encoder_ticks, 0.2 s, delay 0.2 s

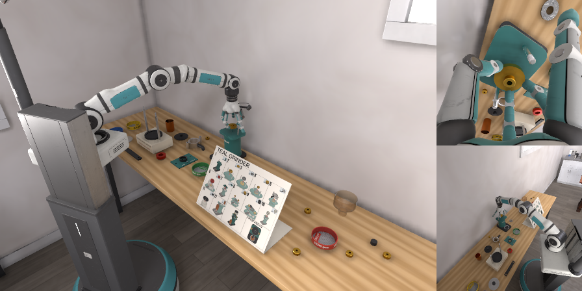R joints 39 65 45 0 71 -165, 631 -459 205, 0 0 -100, -58 81 0, 46, tips 0 -30 146, 100 -33 140, 19 26 146, -18 25 146, -100 -33 140. Torso joints 773. Base. Camera -813 -1011 983, 79 35 -51, 39 -92 -4
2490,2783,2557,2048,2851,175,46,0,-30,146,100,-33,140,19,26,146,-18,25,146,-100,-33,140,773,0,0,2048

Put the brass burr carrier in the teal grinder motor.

2489,2789,2562,2048,2840,176,31,0,-16,139,100,-33,140,11,16,141,-10,14,141,-100,-33,140,773,0,0,2048
